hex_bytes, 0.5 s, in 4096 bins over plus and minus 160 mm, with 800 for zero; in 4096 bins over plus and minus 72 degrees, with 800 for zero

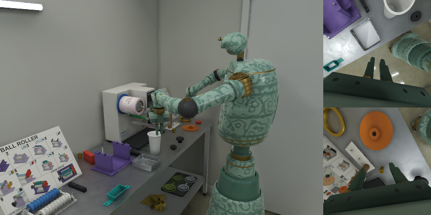R 173 625 1898, -21 96 19, 54 27 -80, 67. L -17 546 1346, 0 100 0, 96 0 30, 16. Base. Camera 1520, 0 28 96, 100 1 0

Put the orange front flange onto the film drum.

BC7788A9C68C86786064D800800800800800800DBE800800800
